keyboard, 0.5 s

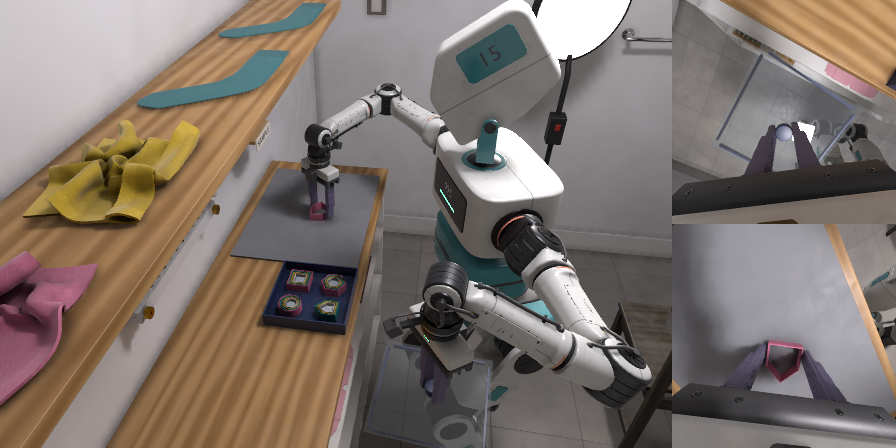R -74 956 1352, 0 100 0, 65 0 -76, 67. L 152 817 576, 1 100 0, -41 0 91, 29. Base. Camera 985, -2 60 80, 100 3 0

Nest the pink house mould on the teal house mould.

R> r16 s1 x12 L> x10
